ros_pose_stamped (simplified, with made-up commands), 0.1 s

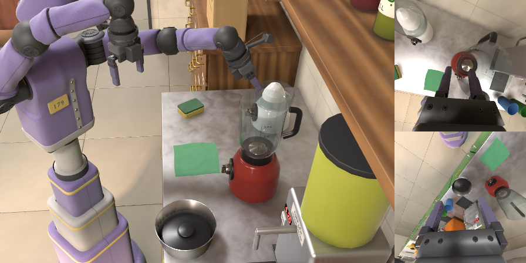R 323 59 1360, 0 0 -100, 0 100 0, 68. L 491 384 1239, 35 39 -85, 82 -57 8, 32. Camera 1006 -475 1921, -49 57 -66, 76 65 0
right_pose: {position: {x: 0.3232, y: 0.0592, z: 1.3602}, orientation: {x: 0.000, y: -1.000, z: 0.001, w: 0.001}}
right_gripper: {position: 0.0680}
left_pose: {position: {x: 0.4914, y: 0.3841, z: 1.2386}, orientation: {x: -0.848, y: -0.455, z: -0.256, w: 0.093}}
left_gripper: {position: 0.0323}

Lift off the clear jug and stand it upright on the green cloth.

right_pose: {position: {x: 0.3235, y: 0.0591, z: 1.3601}, orientation: {x: 0.000, y: -1.000, z: 0.001, w: 0.001}}
left_pose: {position: {x: 0.4936, y: 0.3881, z: 1.2147}, orientation: {x: -0.848, y: -0.456, z: -0.256, w: 0.093}}
left_gripper: {position: 0.0263}
